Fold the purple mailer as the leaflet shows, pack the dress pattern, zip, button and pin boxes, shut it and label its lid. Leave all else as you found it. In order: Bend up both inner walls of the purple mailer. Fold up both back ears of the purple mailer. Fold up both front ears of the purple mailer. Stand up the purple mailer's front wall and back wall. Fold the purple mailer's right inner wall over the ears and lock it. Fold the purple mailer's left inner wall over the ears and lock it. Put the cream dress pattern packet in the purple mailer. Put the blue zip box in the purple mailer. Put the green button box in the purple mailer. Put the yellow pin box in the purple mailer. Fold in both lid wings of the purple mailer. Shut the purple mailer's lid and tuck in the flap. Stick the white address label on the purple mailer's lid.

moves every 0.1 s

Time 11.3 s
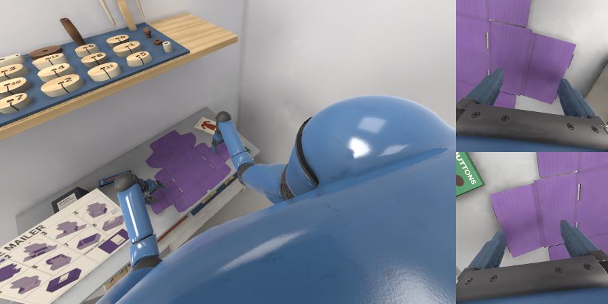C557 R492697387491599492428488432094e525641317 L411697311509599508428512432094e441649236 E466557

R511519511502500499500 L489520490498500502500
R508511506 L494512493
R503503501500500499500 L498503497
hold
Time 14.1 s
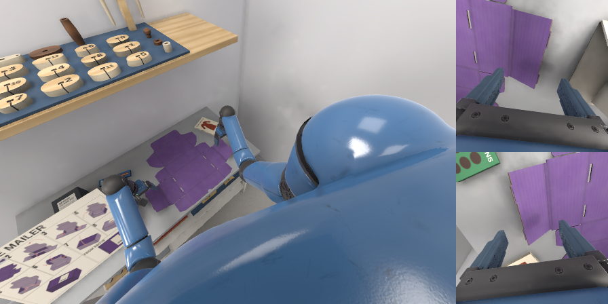C557 R493690398486599502427491432082e526640321 L399690311499599514427509432088e440649236 E466557

R467500531503500501460 L472500536
R457504523501500500470 L481504545500500501465
R454509512 L492509546
R459514495 L508514540
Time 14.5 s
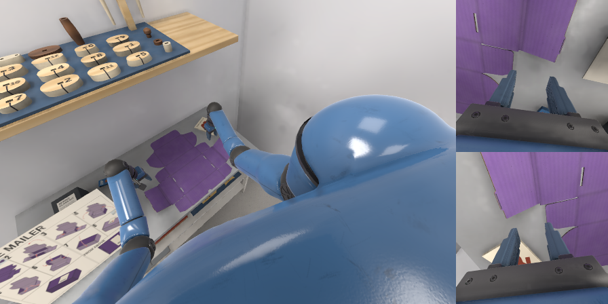C557 R475693405486599503427492432045e518630330 L393693329498599514427508432046e433643249 E466557

R466518482 L521518532
R476521479 L524521522
R484521483 L519521514
R492514491 L510514507
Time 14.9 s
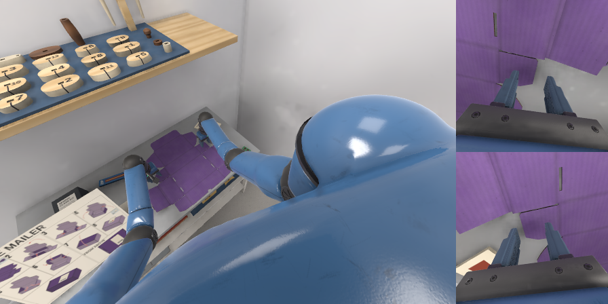C557 R464702399486599504427492432045e511630328 L400702339498599514427508432045e433640258 E466557

hold
hold
hold
hold
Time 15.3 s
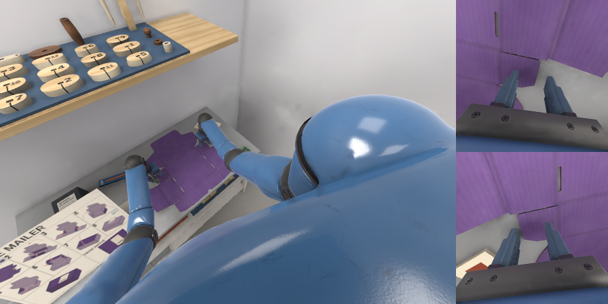C557 R464702398486599504427492432045e512631327 L401702339498599514427508432045e434639257 E466557

hold
R501499500 L501500499
hold
R501500500
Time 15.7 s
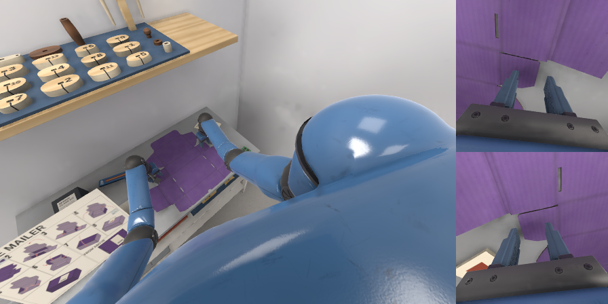C557 R464702398486599504427492432045e512631328 L401702339498599514427508432045e434640257 E466557

hold
hold
hold
R501507501 L503506503
R501513503 L505512505
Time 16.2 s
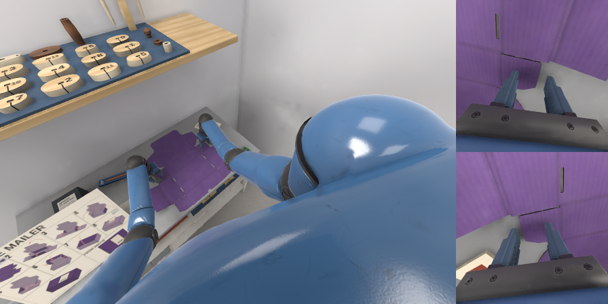C557 R465704399486599504427492432045e512630328 L402704340498599514427508432045e434639258 E466557

R500512502 L504511504
R499507500 L503507503
R497503496 L504503503
R495501494 L506501504
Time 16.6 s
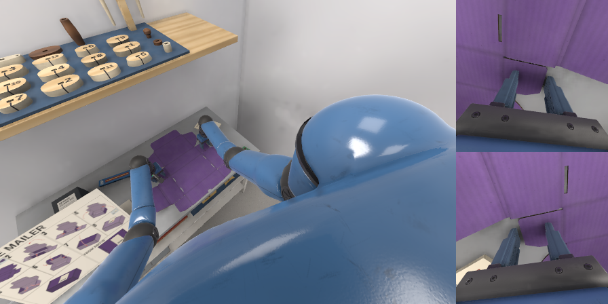C557 R464707399486599504427493432045e511629329 L403707342497599514427508432046e434639260 E466557

R494501494 L505500504
R496500496 L504499504
R496498497 L503497504
R496495497 L503494503
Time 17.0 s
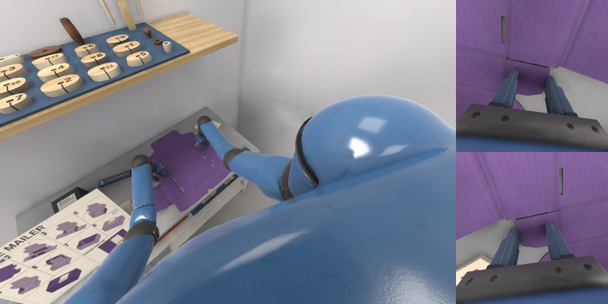C557 R463706398487599504427493432047e511630328 L404706342497599513427507432048e435638260 E466557

R496492496 L504491503
R495491495 L504490504
R494487493 L505486505502500499500
R493484492498500502500 L507482507
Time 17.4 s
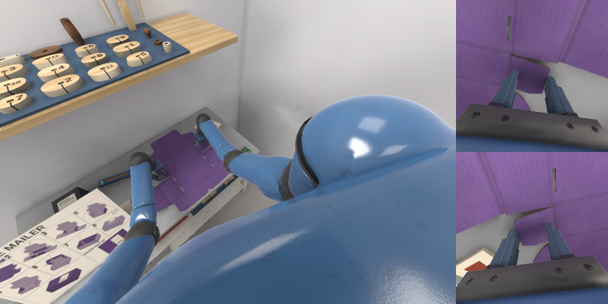C557 R462701397487599505427494432047e511631327 L405701343497599514427507432048e435638260 E466557

R490482489497500504500 L510480509503500498500
R486480487496500505500 L513478512505500496500
R482482483494500506500 L517480516507500494500
R480486481493500508500 L520484518507500493500
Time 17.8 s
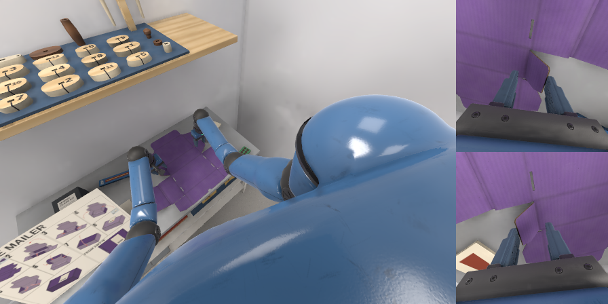C557 R457691393480598500427486433046e510632325 L409691348501598520427515433046e435638262 E466557

R478491479492500509500 L522490520508500492500
R477497479491500510500 L523496521508499491500
R477505479492500509500 L523503521508500491500
R478512480493500508500 L521511520507500492500
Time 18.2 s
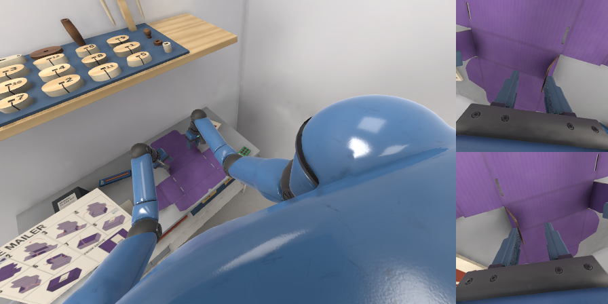C557 R447688384468594490430470435043e510633324 L419688358512594532430531436044e436637264 E466557

R482520483494500505500 L517519516504500494500
R485524488496500503500 L513525513502500496500
R490522493 L509522510
R496522495 L505522504
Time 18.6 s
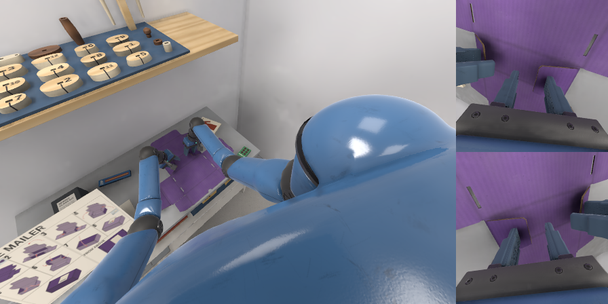C557 R443699378465593486431464437045e509633321 L425698361517593534432536436045e438636265 E466557

R499518497 L501518499
R501510500 L499510497
R505490504502500498500 L495490496499500502500
R510472508504500496500 L492471492496500505540
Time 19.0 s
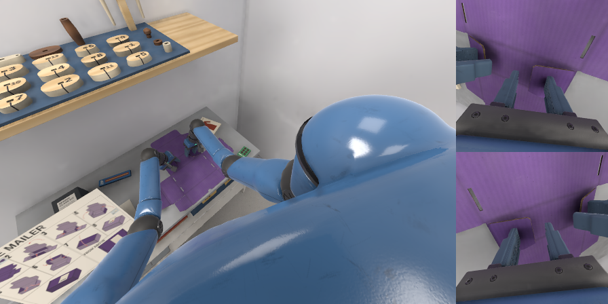C557 R444698379467593488431467436045e509633322 L423698360515593533431533436045e437636265 E466557

R518464510506500493500 L488462480492500507540
R526466509506499491500 L488463468490500508540
R529479492504499490500 L499473457490501506540
R527493475502499490500 L509487449491501504540
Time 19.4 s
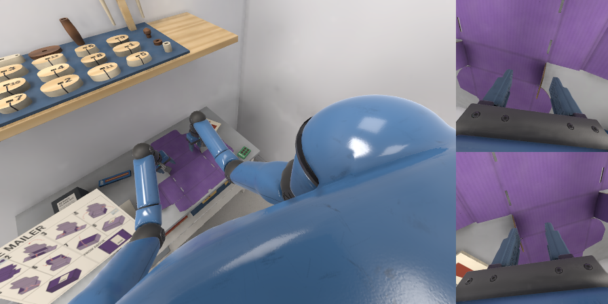C557 R455687379479598495428481433045e512637318 L421685345506598520428518433072e439640259 E466557

R523506466501499491500 L502497447492500502529
R520515465500499492500 L489503448493500500500
R517525466499499492500 L481507448493501499500
R513531471499499493500 L478510450494501499500
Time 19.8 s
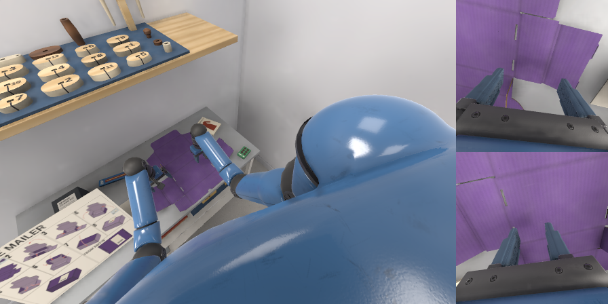C557 R463695364491600495427490432045e517644306 L416687322505599510427511432094e441646246 E466557

R507532483499500496500 L475516455495500499500
R502531495 L476523463
R500524500 L485527479498500500500
R500515501 L496527494
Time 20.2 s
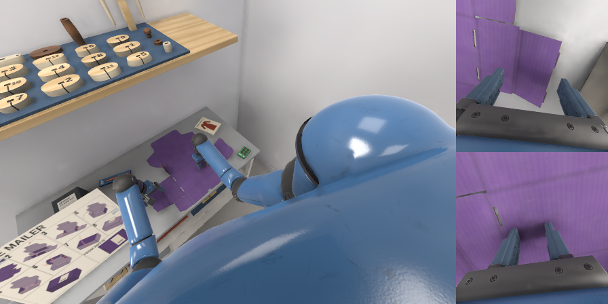C557 R464706362494600494427492432044e519645303 L408697309506600506427509432094e442649236 E466557

R500507501 L504521504
L508512509
L511499513502500498500
L515487515504500496500
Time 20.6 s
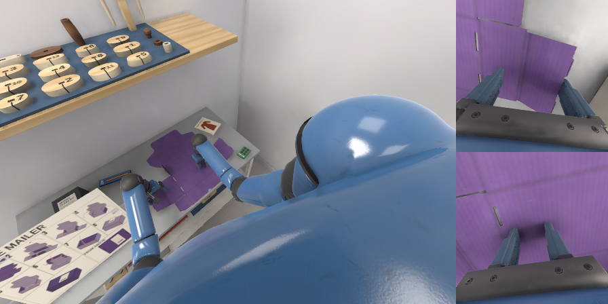C557 R464706362494600495427493432045e518645304 L412700313508599508428511432094e442649237 E466557

L516479515505501495500
R500506499 L516478515505500494500
L516480516505500494500
L516482517505500494500
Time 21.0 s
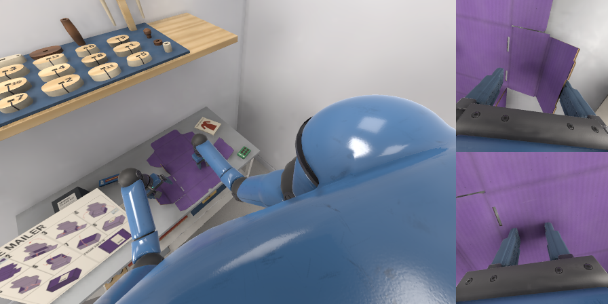C557 R464706362494600496427493432045e518645304 L419690320516598515429522434094e442648239 E466557

L516487517504500495500
L515493515503500496500
L510497510
L503500504
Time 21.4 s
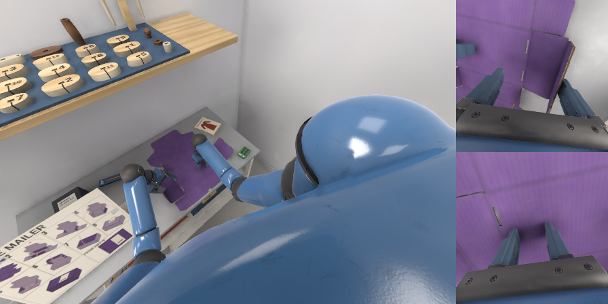C557 R464706362494600496427493432045e519645304 L424687324520596519430527434094e442648241 E466557

L492502494498500502500
L482503485496500504500
L476504480495500505500
R501504499 L476504475494500506460
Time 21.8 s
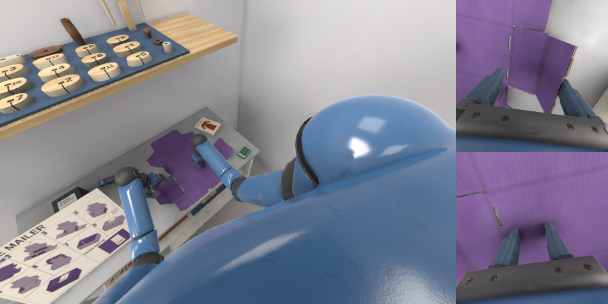C557 R464706362494600496427493432045e518645304 L416688317514598513428519433094e441648240 E466557

R505493498 L485504464494500507460
R512482497 L497503455494500507460
R528476498 L517502457496500504460
R545478497 L533502466499500502469
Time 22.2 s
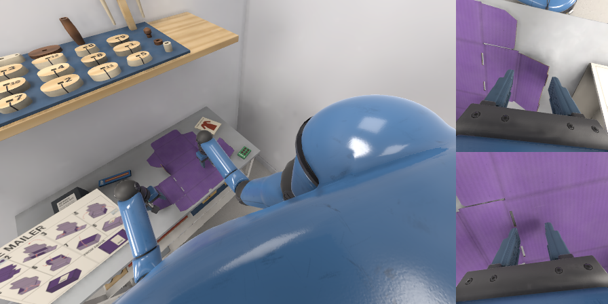C557 R474699361494600495427492432045e523647300 L420690299506600506427509432054e447651227 E466557

R553485496 L538507479
R554493496 L537512491
R550503498 L532517504499500499500
R543510499 L525521513
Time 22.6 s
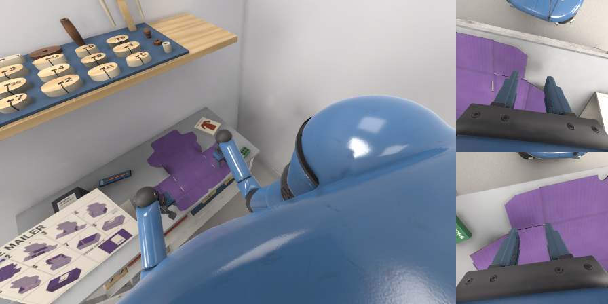C557 R496697360493600494427491432045e533650293 L434696297506600506427508432045e451652218 E466557

R528515499 L518521514
R514516500 L512519510
R506510499 L506511505
hold
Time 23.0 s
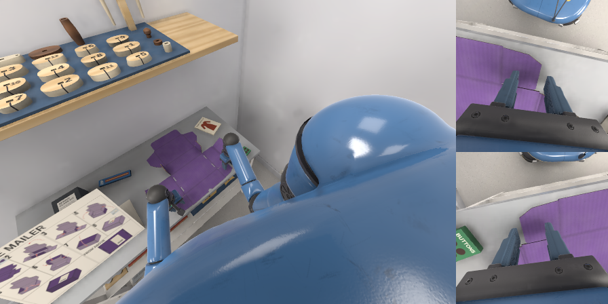C557 R502703359493600494427491432045e536651289 L439702301506600506427508432045e451652219 E466557

hold
hold
L500500500
hold
R499500501 L500501501
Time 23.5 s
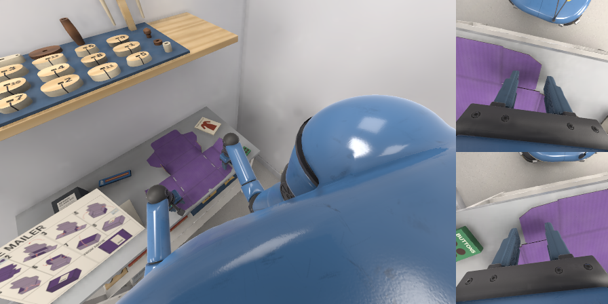C557 R502703359494600494427491432045e536651289 L439702301506600506427509432045e451652219 E466557

R499500501
hold
hold
R501507501 L501507501
R502513501 L503513502
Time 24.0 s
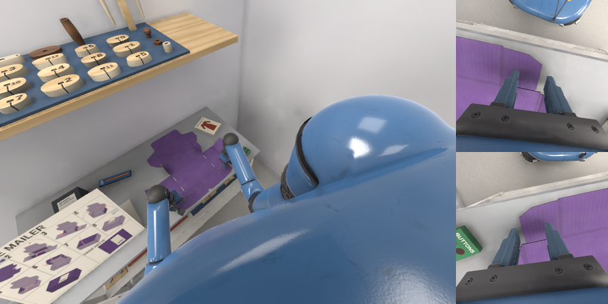C557 R502704360494600494427491432045e536651289 L439704301506600506427508432045e451652220 E466557

R501512500 L503511502
R499507498 L502506502
R496503496 L503503504
R494502494500499500500 L505501505
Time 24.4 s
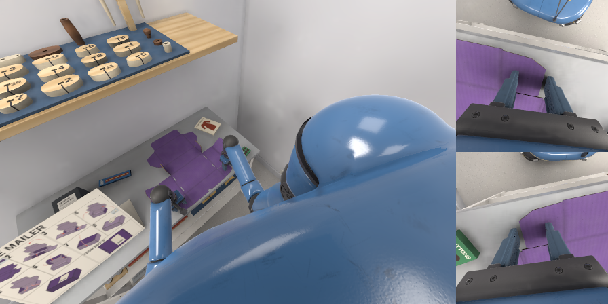C557 R502707360494600495427492432046e535651289 L440707302506600505427508432046e451652221 E466557

R494501494 L506501505
R496500496 L504500505
R497498497 L504498504
R497496497 L504495504
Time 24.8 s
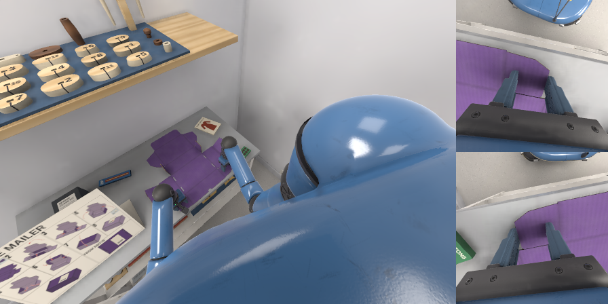C557 R501707358495600496427493432047e536651288 L441707303505600504427507432047e451652221 E466557

R497493496 L503492504
R496491495 L504490504502500499500
R495488494500500502500 L505486505503500500500
R493484492501500504507 L507482507505500501500
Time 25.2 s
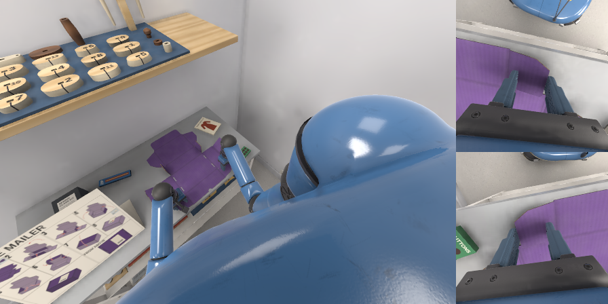C557 R500702358495600497427494432048e536651287 L442703303504600505427507432048e451652222 E466557

R490481489500500507500 L510478510507500500500
R487479486498500508500 L514477513508500498507
R483481483497500510500 L517480516509499497500
R481486481495501511500 L520483519511499495500
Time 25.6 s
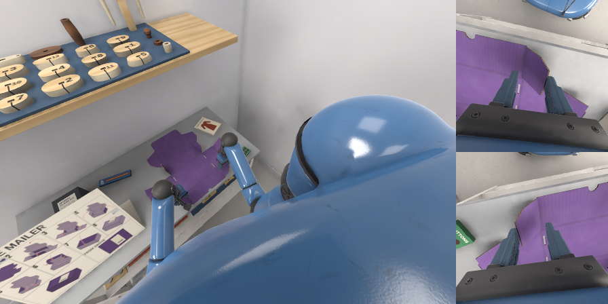C557 R496692354485599498428488432047e537652285 L446693308503599514427512432047e451652222 E466557

R479491479494501512500 L523489521512499494500
R478495480494501512500 L523495521511499494500
R478498481494501510500 L522499521510499493500
R479505481494501508500 L521505520508500493500
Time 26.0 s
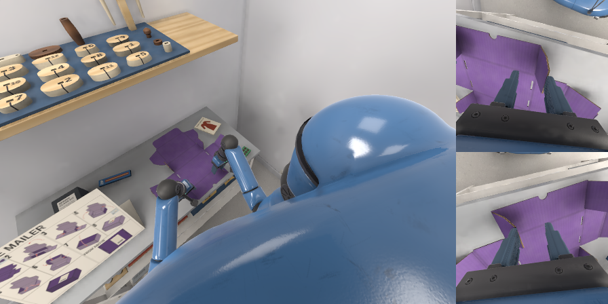C557 R486690345470595490430471435045e539652281 L456689316511595530430529434045e452652221 E466557

R483512484496500505500 L517513516505500495500
R487518487498500503500 L513518512503500497500
R491522492 L509522508
R496523496 L505523504
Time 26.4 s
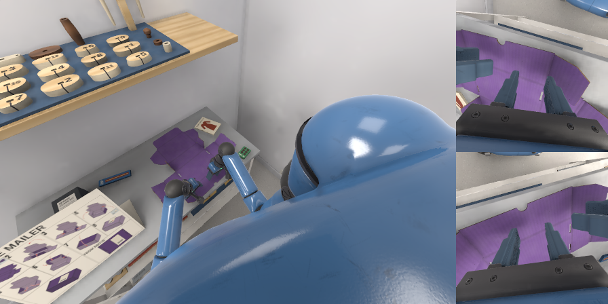C557 R480697339465593486431465436045e540652278 L462697322516593534432535436045e452652223 E466557

R500519499 L501519501
R502511501 L499510498
R505490504502500498500 L496489495498500502500
R508469507504500496491 L491470493496500504540
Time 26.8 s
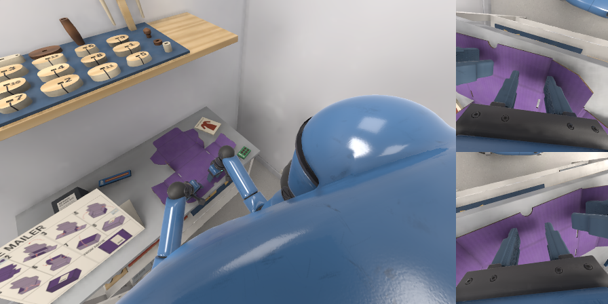C557 R481700340466593488431466436045e540652277 L462700321515593533431534436045e452652222 E466557

R517460508505499494500 L483460491495501506540
R523461505506498494500 L475460492494503507540
R515476488509488495500 L471474502495514507540
R504494471511477496500 L470490513496525506533
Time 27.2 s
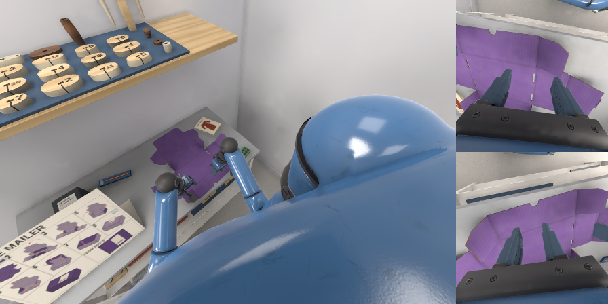C557 R488685340474596496435479427036e541652276 L452685320509596525422522441076e451651228 E466557

R498501463511473497500 L469497518497530505500
R497502462511472497500 L468497518497531505500
R498502463512472497500 L469497518497530506500
R497502464512473498500 L470498519498530506500
